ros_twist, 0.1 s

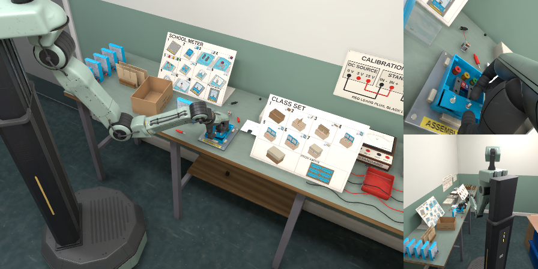R 689 -73 845, 12 -6 -99, 81 59 6, 12, tips 22 33 130, 24 75 131, 8 54 76, -14 52 67. Base. Camera 282 -1187 1947, 21 70 -68, 96 -26 2

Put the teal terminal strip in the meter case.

twist: {linear: {x: 0.003, y: -0.003, z: -0.007}, angular: {x: 0.12, y: 0.00, z: -0.10}}
gripper: {position: 0.000}
thumb: {thumb_x: 0.000, thumb_y: 0.000, thumb_z: 0.000}
index: {index_x: 0.000, index_y: 0.000, index_z: 0.000}
middle: {middle_x: 0.000, middle_y: 0.000, middle_z: 0.000}
ring: {ring_x: 0.000, ring_y: 0.000, ring_z: 0.000}
cmd_vel: {linear: {x: 0.000, y: 0.000}, angular: {z: 0.00}}
